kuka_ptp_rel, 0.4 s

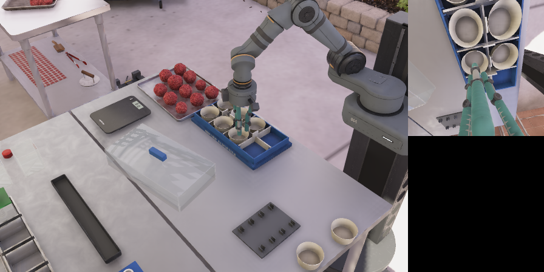R joints 87 -61 35 102 -13 50 22, 411 -320 85, 1 0 -100, -87 -50 0, 26. Torso joints 784. Base. Camera 1218 541 1092, -44 -60 -66, -78 62 -5

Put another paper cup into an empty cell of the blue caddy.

PTP_REL {A1 -4.27, A2 -9.23, A3 -6.43, A4 9.37, A5 1.08, A6 -3.54, A7 14.47}
GRIP(26.6)
